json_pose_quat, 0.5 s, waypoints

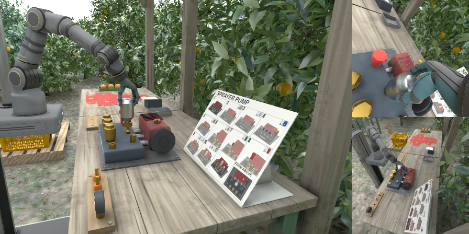R 467 -200 196, -10 -3 -99, 93 34 -10, 49, tips 13 5 105, 20 68 106, 5 67 105. Base. Camera 310 -1189 412, 35 90 -27, 94 -35 3
{"arm": {"position": [0.467, -0.200, 0.196], "rotation": [0.031, -0.572, -0.818, 0.042], "gripper": 0.049, "thumb": [0.013, 0.005, 0.105], "index": [0.020, 0.068, 0.106], "middle": [0.005, 0.067, 0.105]}, "base": [0.000, 0.000, 0.000]}

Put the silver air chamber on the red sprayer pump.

{"arm": {"position": [0.469, -0.199, 0.181], "gripper": 0.035, "thumb": [0.016, 0.041, 0.097], "index": [0.019, 0.049, 0.102], "middle": [0.004, 0.050, 0.100]}}
